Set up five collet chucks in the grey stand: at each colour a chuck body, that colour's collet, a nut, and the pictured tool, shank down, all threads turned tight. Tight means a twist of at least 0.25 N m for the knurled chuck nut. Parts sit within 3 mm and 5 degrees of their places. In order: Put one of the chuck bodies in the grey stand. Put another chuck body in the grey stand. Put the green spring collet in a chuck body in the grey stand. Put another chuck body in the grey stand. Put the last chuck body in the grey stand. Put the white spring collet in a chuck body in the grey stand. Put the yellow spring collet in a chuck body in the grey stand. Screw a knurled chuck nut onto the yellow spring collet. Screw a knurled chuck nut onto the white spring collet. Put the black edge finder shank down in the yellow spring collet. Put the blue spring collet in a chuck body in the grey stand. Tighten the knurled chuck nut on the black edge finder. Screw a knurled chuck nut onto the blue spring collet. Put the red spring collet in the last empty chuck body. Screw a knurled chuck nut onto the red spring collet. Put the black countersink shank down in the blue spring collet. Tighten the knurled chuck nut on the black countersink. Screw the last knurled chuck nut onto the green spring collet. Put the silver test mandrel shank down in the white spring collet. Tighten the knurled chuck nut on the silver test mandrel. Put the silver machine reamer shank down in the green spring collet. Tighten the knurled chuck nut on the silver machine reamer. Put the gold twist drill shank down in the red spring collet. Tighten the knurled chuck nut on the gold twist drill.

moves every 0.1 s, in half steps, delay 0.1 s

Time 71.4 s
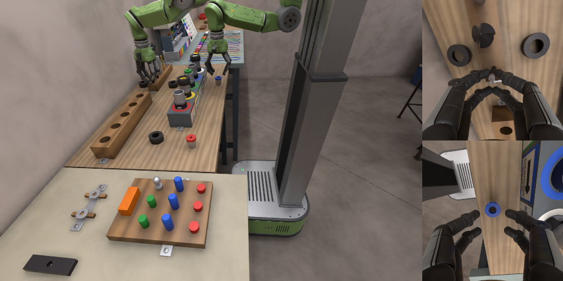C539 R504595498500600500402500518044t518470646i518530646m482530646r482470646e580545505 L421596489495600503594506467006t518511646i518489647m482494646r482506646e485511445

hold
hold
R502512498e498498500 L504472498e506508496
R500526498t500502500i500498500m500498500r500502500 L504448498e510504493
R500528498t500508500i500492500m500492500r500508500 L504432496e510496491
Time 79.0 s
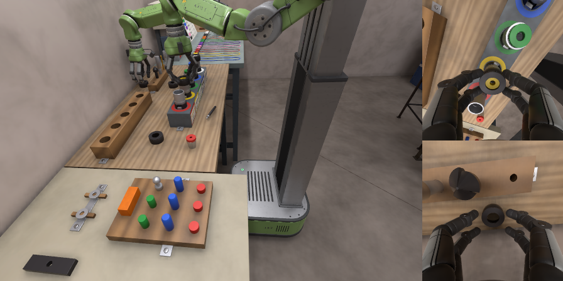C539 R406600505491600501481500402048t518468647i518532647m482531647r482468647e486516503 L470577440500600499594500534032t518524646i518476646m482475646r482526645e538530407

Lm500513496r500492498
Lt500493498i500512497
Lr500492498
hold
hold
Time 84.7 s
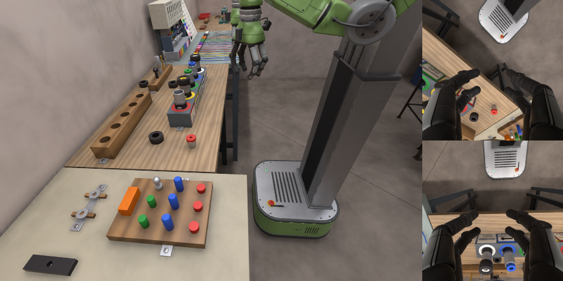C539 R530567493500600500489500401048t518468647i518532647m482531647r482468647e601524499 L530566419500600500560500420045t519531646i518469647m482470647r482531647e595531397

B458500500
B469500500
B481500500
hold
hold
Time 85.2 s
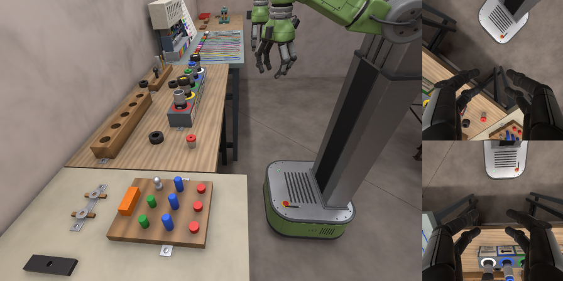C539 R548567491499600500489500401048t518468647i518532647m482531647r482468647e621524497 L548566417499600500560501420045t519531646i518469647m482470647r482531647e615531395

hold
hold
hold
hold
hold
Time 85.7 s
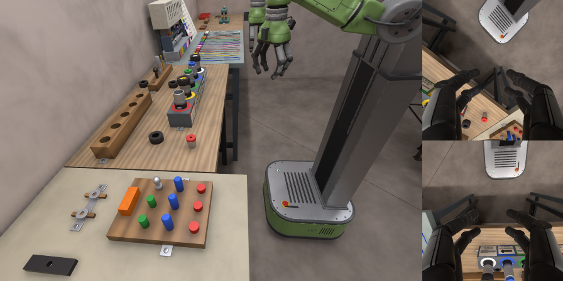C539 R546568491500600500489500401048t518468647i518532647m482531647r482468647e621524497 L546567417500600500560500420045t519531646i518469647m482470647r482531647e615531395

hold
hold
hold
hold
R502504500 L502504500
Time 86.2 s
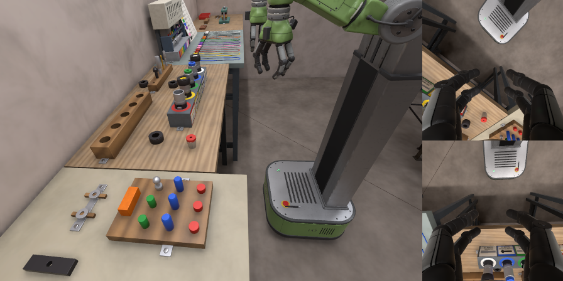C539 R547568491500600500489500401048t518468647i518532647m482531647r482468647e621524497 L547567417500600500560500420045t519531646i518469647m482470647r482531647e615531395

R504510500e500512500 L504510500e500512500
R502518500e500522500 L502518500e500520500
R500526500e498528500 L502526500e500528500
R500534500e500532500 L500534500e500534500
R500540500e502538500 L500542500e500540500
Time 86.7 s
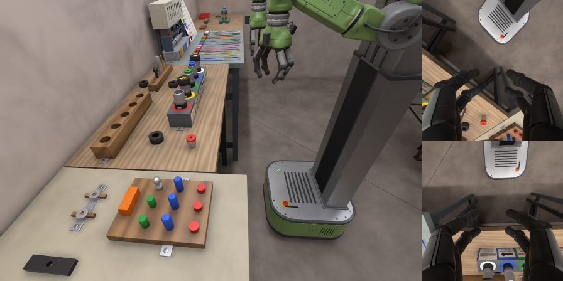C539 R547572491500600500489500401048t518468647i518532647m482531647r482468647e621528497 L547571417500600500560500420045t519531646i518469647m482470647r482531647e615535395

R500546500e502544500 L500548500e500546500
R502552500e502550500 L502552500e502552500
R502550500e500550500 L502550500e500550500
R502546500e500548500 L502546500e500546500
R500546500e500546500 L500544500e500544500
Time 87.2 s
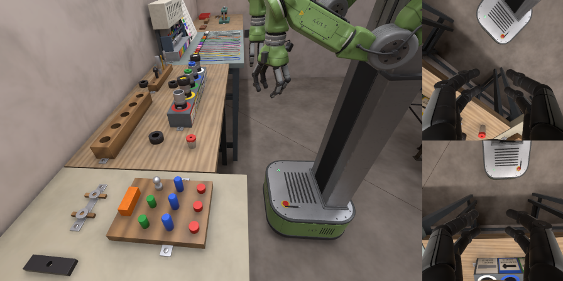C539 R547585491500600500489500401048t518468647i518532647m482531647r482468647e621540497 L547584417500600500560500420045t519531646i518469647m482470647r482531647e616547395

R500544500e500546500 L500544500e500544500
R502544500e500544500 L500542500e500544500
R502544500e500544500 L502544500e500544500
R502544500e500544500 L502544500e500546500
R500544500e500546500 L502546500e500546500
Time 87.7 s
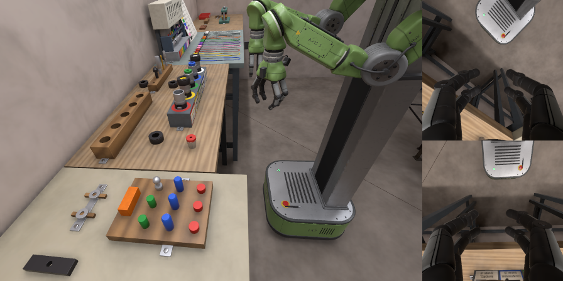C539 R547597491500600500489500401048t518468647i518532647m482531647r482468647e621552497 L547596417500600500560500420045t519531646i518469647m482470647r482531647e616559395

R500542500e500544500 L500542500e500544500
R500540500e500542500 L500540500e500542500
R502540500e500542500 L500538500e500540500
R502544500e500544500 L502544500e500544500
R502544500e500544500 L502544500e500544500
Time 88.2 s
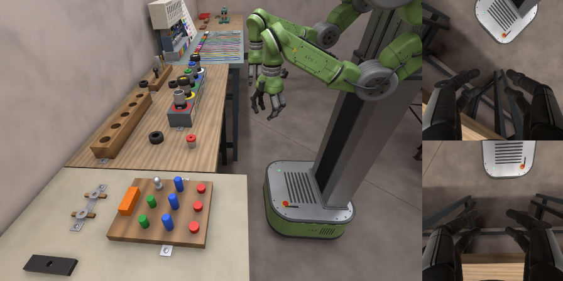C539 R547609491500600500489500401048t518468647i518532647m482531647r482468647e621566497 L547609417500600500560500420045t519531646i518469647m482470647r482531647e616572395

R500542500e500542500 L500542500e500542500
R500538500e500540500 L500538500e500540500
R500540500e500540500 L500540500e500540500
R502540500e500540500 L502540500e500540500
R502538500e500540500 L502538500e500540500
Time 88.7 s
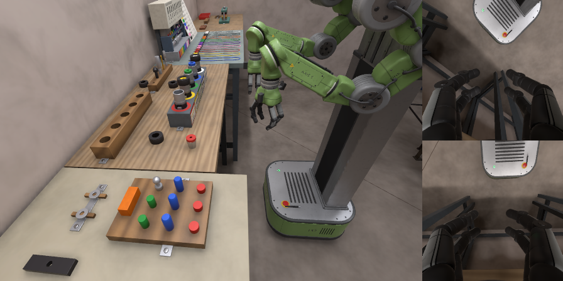C539 R547619491500600500489500401048t518468647i518532647m482531647r482468647e621574497 L547618417500600500560500420045t519531646i518469647m482470647r482531647e615581395

R502538500e500540500 L502538500e500540500
R500540500e500542500 L500540500e500542500
R500544500e500544500 L500544500e500544500
R500544500e500544500 L500544500e500544500
R502542500e500542500 L502542500e500542500
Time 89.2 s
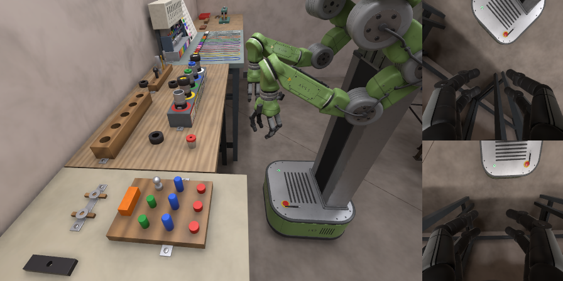C539 R547630491500600500489500401048t518468647i518532647m482531647r482468647e621585497 L547629417500600500560500420045t519531646i518469647m482470647r482531647e615592395

R502542500e500542500 L502542500e500542500
R502540500e500540500 L502540500e500540500
R500538500e500538500 L500538500e500538500
R500536500e500536500 L500536500e500536500
R500536500e500538500 L500536500e500538500
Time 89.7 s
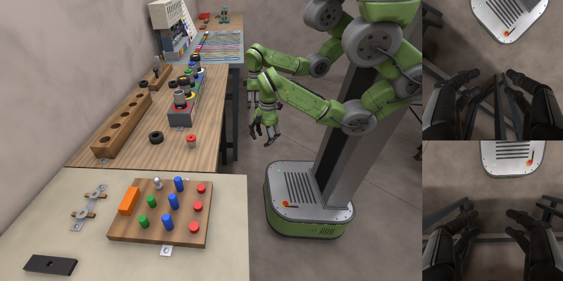C539 R547641491500600500489500401048t518468647i518532647m482531647r482468647e621596497 L547640417500600500560500420045t519531646i518469647m482470647r482531647e616603395

R500536500e500538500 L500536500e500538500
R500536500e500538500 L502536500e500538500
R502538500e500538500 L502538500e500538500
R502536500e500538500 L500536500e500538500
R502530500e500534500 L500530500e498534502
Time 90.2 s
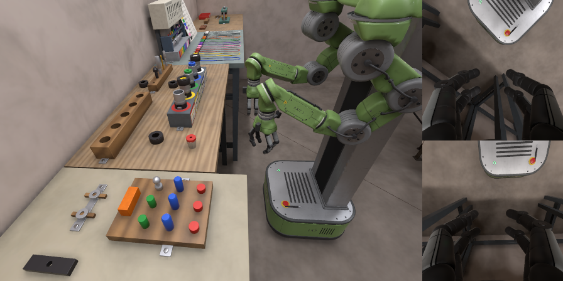C539 R547651491500600500489500401048t518468647i518532647m482531647r482468647e621606497 L547650417500600500560500420045t519531646i518469647m482470647r482531647e616613395

R500522500e498528498 L500522500e498526502
R500516500e498520498 L502516500e500518500
hold
hold
L500500500
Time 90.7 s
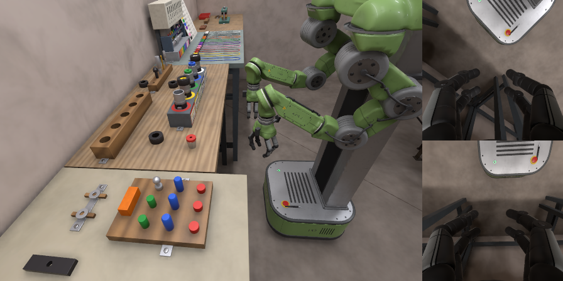C539 R547655491500600500489500401048t518468647i518532647m482531647r482468647e621612497 L547654417500600500560500420045t519531646i518469647m482470647r482531647e615618395

Re500502500 Le498502502
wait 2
Lt500504501i500496501m500496501r500504501
Lt500515504i500484503m500484503r500516503
Lt500529504i500471503m500470503r500530503
Lt500533500i500467500m500467500r500533500
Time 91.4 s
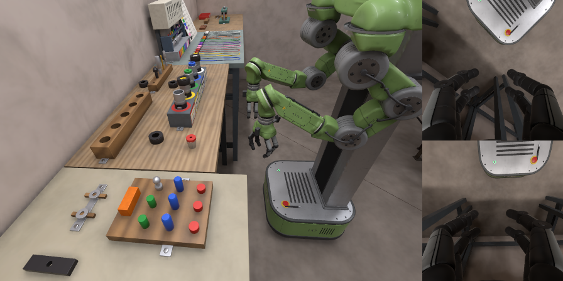C539 R547655491500600500489500401048t518468647i518532647m482531647r482468647e621612497 L547654417500600500560500420055t519536648i518465648m482465648r482535648e615619395

Lt500526497i500471497m500471497r500529497
Lt500516496
Lt499509498
hold
hold
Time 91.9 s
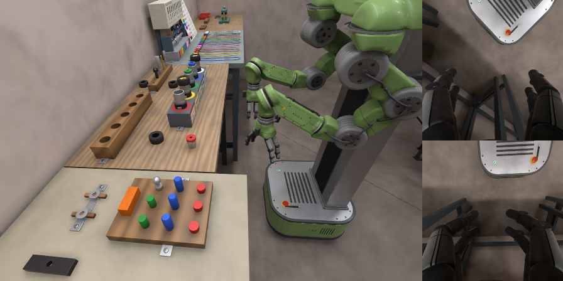C539 R547655491500600500489500401048t518468647i518532647m482531647r482468647e621612497 L547654417500600500560500420126t519573647i518427647m482427647r482573647e615619395

L510522499500506500500t500497500i500501500m500501500r500499500
Re500498500 L522548499500512500500t500491500i500506500m500506500r500493500e525528489
L534576498500518500500t500487500i500511500m500511500r500488500
L542590498500522500500t500489499i500511499m500510499r500490499
L548598497500526500500t500492499i500510499m500510499r500491499
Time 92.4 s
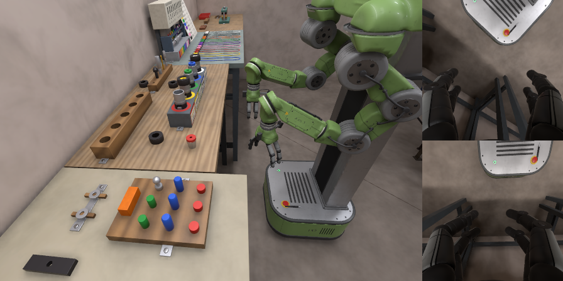C539 R547655491500600500489500401048t518468647i518532647m482531647r482468647e621612497 L551663417500600500554500416118t518567647i518433647m482433647r482567648e620624393

L550602495500526500500t500494499i500510499m500510499r500490499
L550604495500526500500t500495500i500512500m500512500r500489500
L552602497500528500500t500495500i500513500m500512500r500488500
L556600497500528500500t500494500i500513496m500513497r500488497
L558598495500528502500t500492500i500512491m500512492r500488493
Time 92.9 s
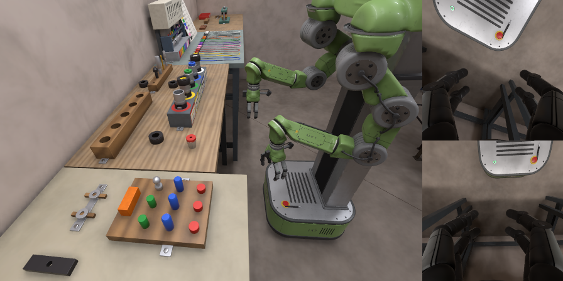C539 R547655491500600500489500401048t518468647i518532647m482531647r482468647e621612497 L563690416500600500532500405089t518555646i518450646m482450647r482551647e633631385

L560596495500526502500t500491501i500513486m500513487r500487488
L564594497500524500500t500491498i500512488m500512487r500488487
L570590496502522500500t500491494i500511492m500511491r500489490
L572586494502524500500t500491490i500510497m500510496r500490495
L572584494502526500500t500490487i500506499m500506499r500491498
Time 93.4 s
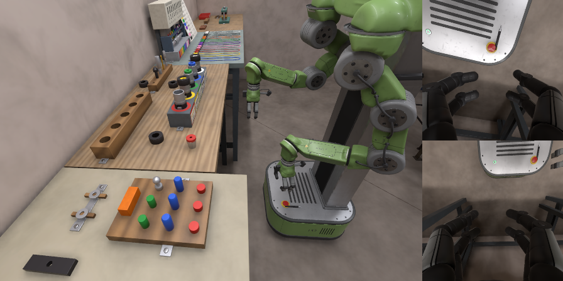C539 R547655491500600500489500401048t518468647i518532647m482531647r482468647e621612497 L579715415500600499510499400056t518542644i518470631m482470632r482530632e639629373

L568580494502526500500t500489490i500505500m500505500r500495500
L558572495500518500500t500491494i500505500m500505500r500495500
L548564495500510500500t500493498m500505500r500496500
L540560496502504500500t500494499i500503500
L536558494t500494500
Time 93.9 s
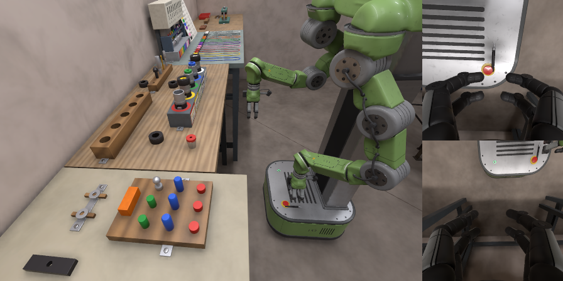C539 R547655491500600500489500401048t518468647i518532647m482531647r482468647e621612497 L595735413499600499491499400032t518527631i518479631m482479631r482521631e625629358

L530552496t500497499i500502499m500501499r500499499
L522542499t500495498i500506497m500506497r500494497
L512524499t500497500i500501500m500501500r500499500
L506506500t500497499i500504499m500505499r500496499
Lt500499501i500497502m500497502r500503502
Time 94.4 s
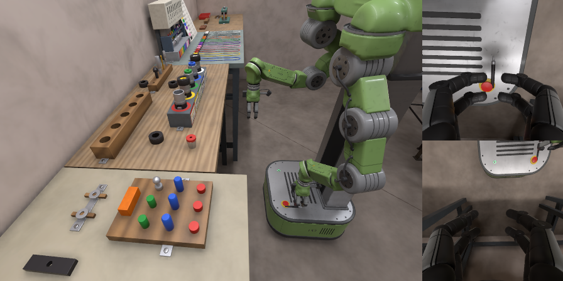C539 R547655491500600500489500401048t518468647i518532647m482531647r482468647e621612497 L601747412499600500491500400020t518520629i518484629m482484629r482516629e609632356

Lt500500501
Lm500497501
L500500500
hold
hold
hold
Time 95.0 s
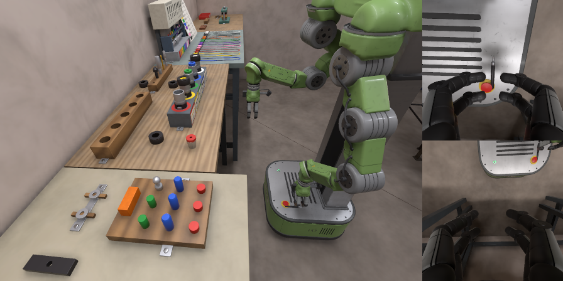C539 R547655491500600500489500401048t518468647i518532647m482531647r482468647e621612497 L602747412500600500491500400022t518519631i518481631m482481631r482519631e609632356

L500520500500502500500
L500542502
L500552502
L500548502500502500500
L500538500
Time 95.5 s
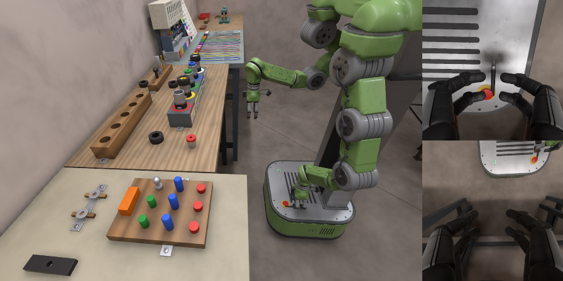C539 R547655491500600500489500401048t518468647i518532647m482531647r482468647e621612497 L602755412500600500490500401022t518519631i518481631m482481630r482519631e608635361

L500528500
L500524498
L500522500
L500514502
hold
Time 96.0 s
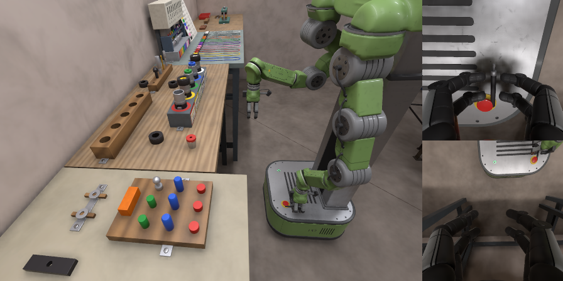C539 R547655491500600500489500401048t518468647i518532647m482531647r482468647e621612497 L602763412500600500489500401022t518519631i518481631m482481630r482519631e608638367

hold
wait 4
L500502500
hold
hold
L502500500
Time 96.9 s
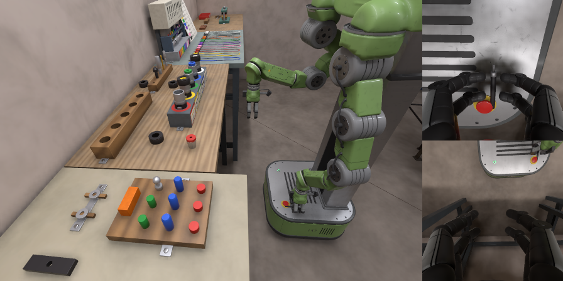C539 R547655491500600500489500401048t518468647i518532647m482531647r482468647e621612497 L602763412500600500489500401022t518519631i518481631m482481630r482519631e608638368

L502502500
L500502500
hold
hold
hold
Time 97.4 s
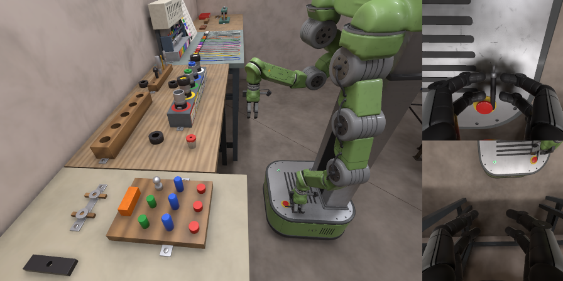C539 R547655491500600500489500401048t518468647i518532647m482531647r482468647e621612497 L602763412500600500489500401022t518519631i518481631m482481630r482519631e607638368

hold
R500502500 L500502500
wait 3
Lt500494500i500505500m500505500r500495500
hold
L500500500498500500500i500505500m500505500r500495500
Lt500497500i500505500m500505500r500495500
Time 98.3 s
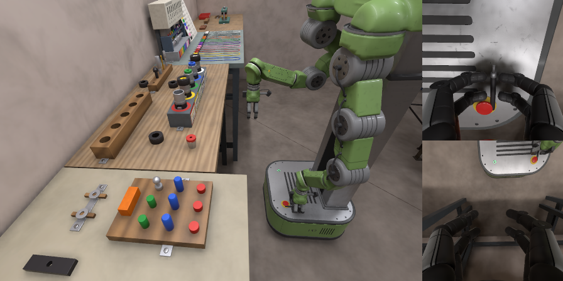C539 R547655491500600500489500401048t518468647i518532647m482531647r482468647e621612497 L602764412500600500489500401015t518515631i518484631m482484631r482516631e607638368

Lt500497500i500505500m500505500r500495500
Li500505500m500505500r500495500
Lt500496500i500505500m500505500r500495500
Lt500501499i500501499m500501499r500499499
Lt500499498i500504497m500504497r500496497
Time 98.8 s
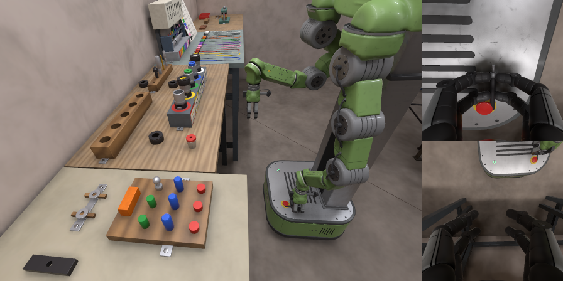C539 R547655491500600500489500401048t518468647i518532647m482531647r482468647e621612497 L602764412500600499489499401005t518511631i518490632m482490631r482511631e607638368

Lt500498497i500505496m500505496r500494496
Lm500504497r500495497
Lt500498499i500504498
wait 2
L500498500m500505498
L500496498
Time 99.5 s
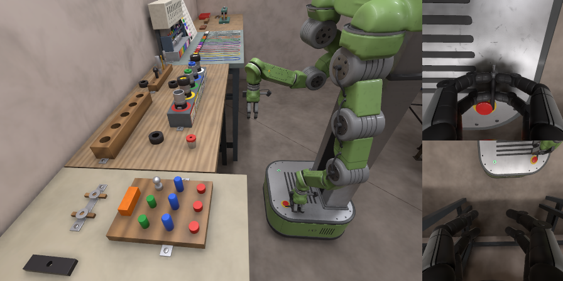C539 R547655491500600500489500401048t518468647i518532647m482531647r482468647e621612497 L602764412500600499489499401005t518511630i518491630m482490630r482511630e607639368

L500494498
L500492498
L500490498
L500488498
L500486498
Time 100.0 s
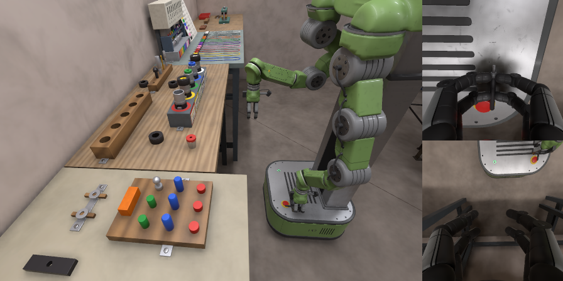C539 R547655491500600500489500401048t518468647i518532647m482531647r482468647e621612497 L602762412500600499489499401005t518511630i518491630m482490630r482511631e608638367

L500486500
L500490502
hold
hold
hold
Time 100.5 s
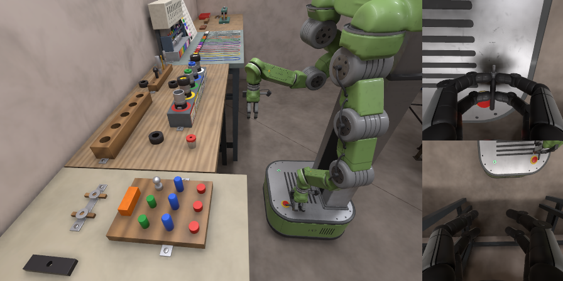C539 R547655491500600500489500401048t518468647i518532647m482531647r482468647e621612497 L602760412500600499489499401005t518511630i518491630m482490630r482511631e608637365

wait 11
Lt500499500m500505497r500494497
hold
hold
Li500503499
Lr500494496
hold
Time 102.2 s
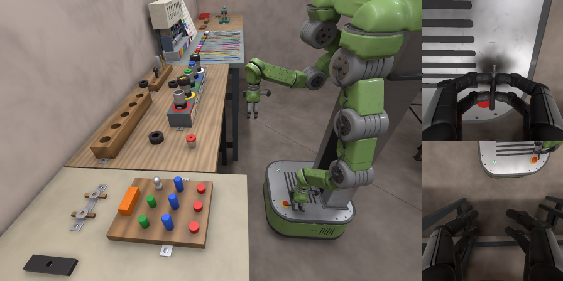C539 R547655491500600500489500401048t518468647i518532647m482531647r482468647e621612497 L602760412500600499489499401005t518511630i518491630m482490630r482511631e608637365

Li500503498
hold
hold
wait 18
Lm500505496
hold
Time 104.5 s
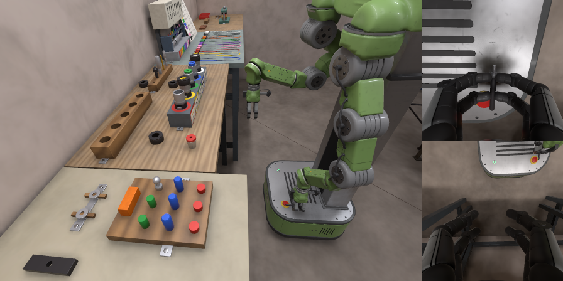C539 R547655491500600500489500401048t518468647i518532647m482531647r482468647e621612497 L602760412500600499489499401005t518511630i518491630m482490630r482511630e608637365

hold
hold
L498484500502496500500
L496468500502492500500
L494454500500490500500
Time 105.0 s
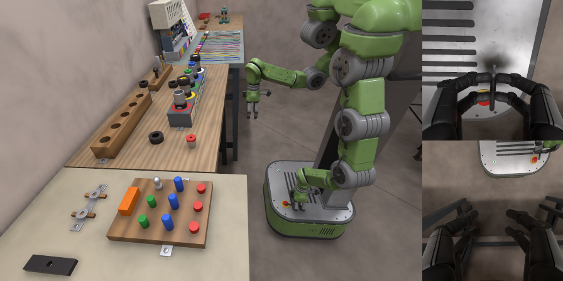C539 R547655491500600500489500401048t518468647i518532647m482531647r482468647e621612497 L601758412500600500491500400005t518511630i518491630m482490630r482511630e609636364

L490448503500490500500m500505497
L486448505500488500500
L482450505500484500500
L478454505500474500500
L476458503500466500500
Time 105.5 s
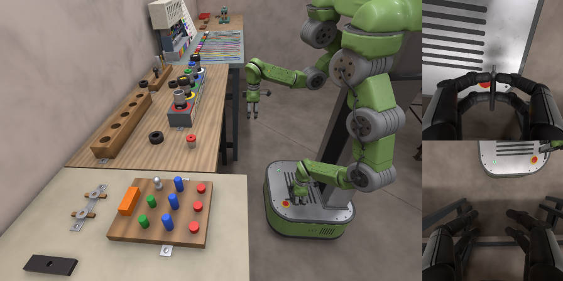C539 R547655491500600500489500401048t518468647i518532647m482531647r482468647e621612497 L598745412500600500503500400005t518511630i518491630m482490630r482511630e618632358

L472458506500462500500
L466452506498460500500
L460448506498458500500
L458448508500460500500
L458446508500460500500
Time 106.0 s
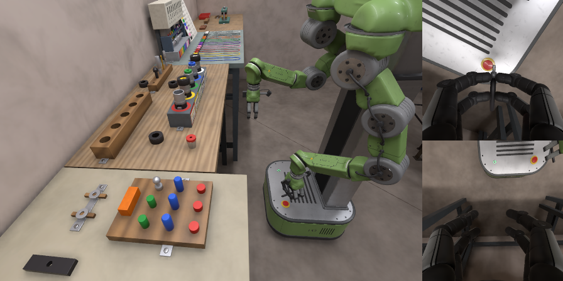C539 R547655491500600500489500401048t518468647i518532647m482531647r482468647e621612497 L590732414501600500538500407005t518511630i518491630m482490630r482511630e633630365

L458442506498460500500
L452436509498460502500
L450432509500460502500
L452432507500460500500
L454436506500460500500m500505498
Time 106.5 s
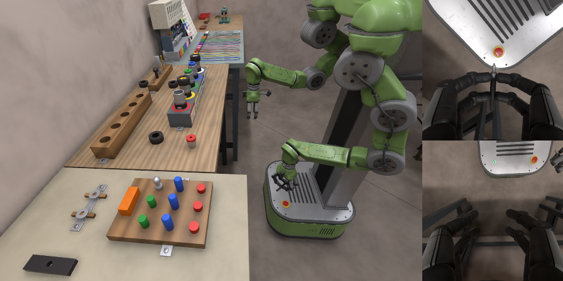C539 R547655491500600500489500401048t518468647i518532647m482531647r482468647e621612497 L578716416500600501568501427005t518511630i518491630m482490630r482511630e639629374

L454438506498460500500
L454438504498460500500
L452436505500460500500
L452432505500460500500m500505497
L450428507500460500500
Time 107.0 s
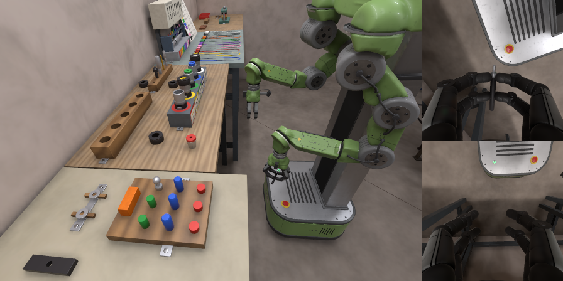C539 R547655491500600500489500401048t518468647i518532647m482531647r482468647e621612497 L565697417500600500591500460005t518511630i518491630m482490630r482511630e634631384

L448426507500462498500
L448426505500462498500
L446426505498460500500
L446426505498458500500
L448424507500460500500
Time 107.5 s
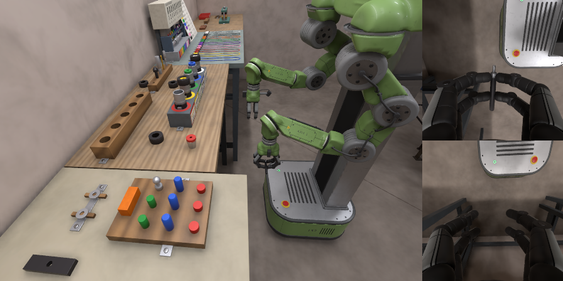C539 R547655491500600500489500401048t518468647i518532647m482531647r482468647e621612497 L552680419500600500600500490005t518511630i518491630m482490630r482511630e624630390

L448424505500460500500
L448424505500460500500
L452430505500462500500
L458438504500468500500
L466450504500474500500
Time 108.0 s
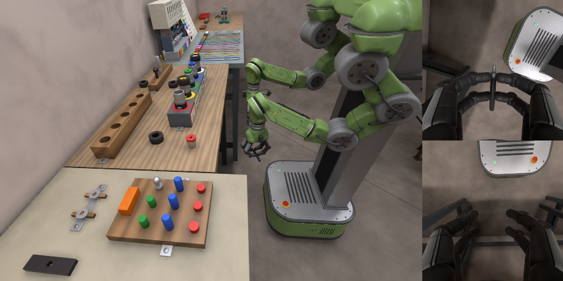C539 R547655491500600500489500401048t518468647i518532647m482531647r482468647e621612497 L539661420501600501597499525005t518511630i518491630m482490630r482511630e610622396

L476464503500482502500
L488482503498490502500
L498492500
L502498500500500500500
hold
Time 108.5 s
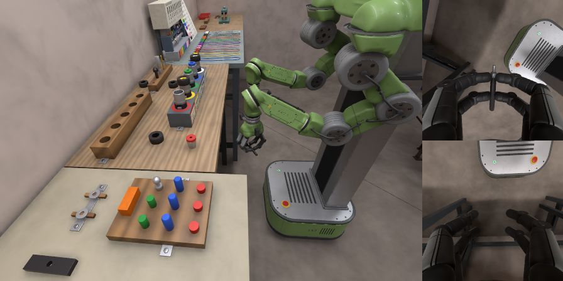C539 R547655491500600500489500401048t518468647i518532647m482531647r482468647e621612497 L535655420500600500593500536005t518511630i518491630m482490630r482511630e604616398

hold
R502496500e500500500 L500496500e500496500
R502490500e500492500 L500488500t500498499e500490500
R502480500e500482500 L502480500e500482500
R502474500e500474500 L502472500e500474500
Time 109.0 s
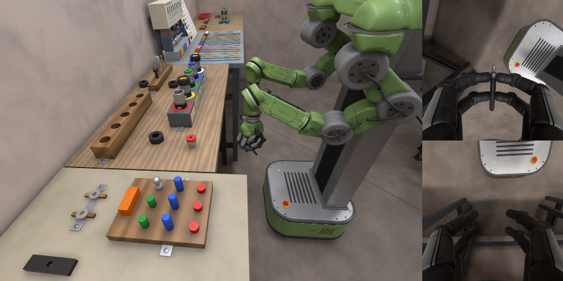C539 R547654491500600500489500401048t518468647i518532647m482531647r482468647e621612497 L535653420500600500593500536005t518511630i518491630m482490630r482511630e604615398

R500466500e500468500 L502466500e500468500
R500460500e498464500 L500460500e500462500
R500454500e498458500 L500454500e498456500
R502450500e500454500 L502450500e500452500
R502452500e500452500 L502452500e500452500
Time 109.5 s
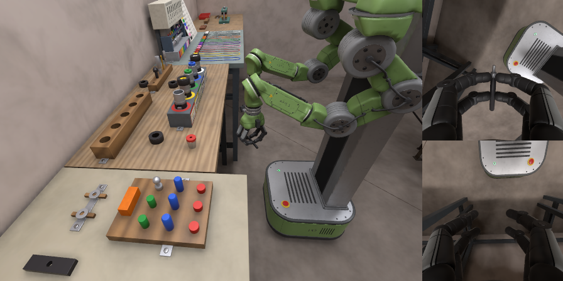C539 R547644491500600500489500401048t518468647i518532647m482531647r482468647e621603497 L535643420500600500593500536005t518511630i518491630m482490630r482511630e604606398

R502452500e500452500 L502452500e500452500
R500452500e500452500 L500450500e500452500
R500452500e500454500 L500452500e500452500
R502456500e500456500 L502456500e500454500
R502456500e500456500 L502456500e500456500
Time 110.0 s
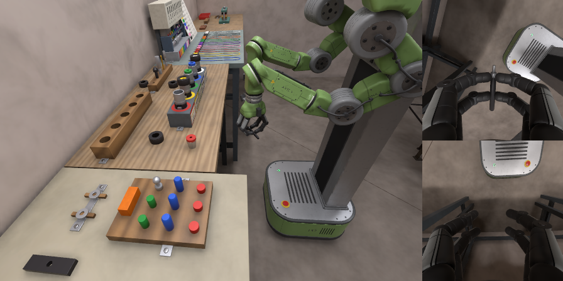C539 R547631491500600500489500401048t518468647i518532647m482531647r482468647e621590497 L535631420500600500593500536005t518511630i518491630m482490630r482511630e604593398

R502454500e500454500 L502454500e500456500
R500452500e500454500 L502452500e500454500
R500452500e500454500 L502452500e500454500
R502456500e500456500 L500456500e500456500
R502458500e500458500 L500458500e500458500
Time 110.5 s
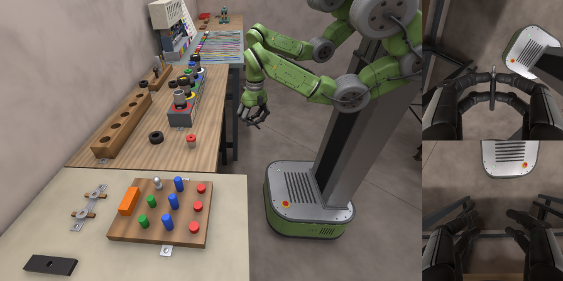C539 R547619491500600500489500401048t518468647i518532647m482531647r482468647e621578497 L535619420500600500593500536005t518511630i518491630m482490630r482511630e604582398

R502460500e500458500 L502458500e500458500
R500456500e500456500 L502454500e500456500
R502456500e500456500 L502456500e500456500
R502452500e500456500 L500454500e500454500
R502456500e500456500 L502456498e500456500
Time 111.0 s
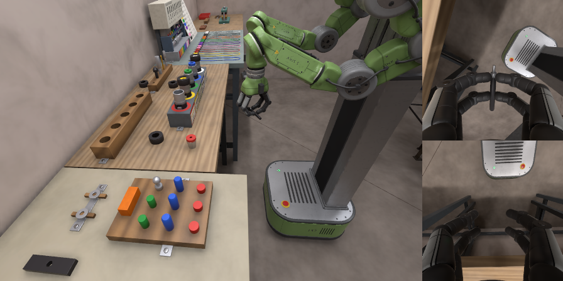C539 R547608491500600500489500401048t518468647i518532647m482531647r482468647e621567497 L535608420500600500593500536005t518511630i518491630m482490630r482511630e604570398

R500454500e500456500 L502454498e500456500
R502458500e500458500 L502458500e500458500
R502458500e500460500 L500458500e498458500
R502458498e500458500 L500458500e500458500
R500456498e500456500 L502454500e500456500
